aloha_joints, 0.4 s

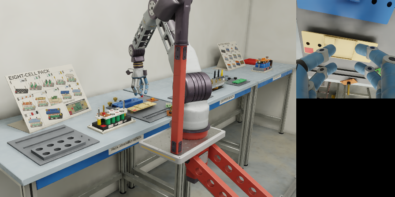R joints 23 37 97 -3 54 58, 765 -226 966, -14 1 -99, 19 -98 -4, 31, tips 19 -24 147, 18 24 146, -18 24 146, -18 -24 147. Torso joints 450. Base. Camera -374 989 1430, 64 -72 -29, -74 -67 1
[0.401, 0.640, 1.696, -0.059, 0.940, 1.010, 0.25, 0.019, -0.024, 0.147, 0.018, 0.024, 0.146, -0.018, 0.024, 0.146, -0.018, -0.024, 0.147, 0.450, 0.000, 0.000, 0.000]

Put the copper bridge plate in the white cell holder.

[0.532, 0.821, 1.410, -0.082, 1.056, 1.074, 0.25, 0.019, -0.023, 0.147, 0.018, 0.024, 0.146, -0.018, 0.024, 0.146, -0.018, -0.024, 0.147, 0.450, 0.000, 0.000, 0.000]
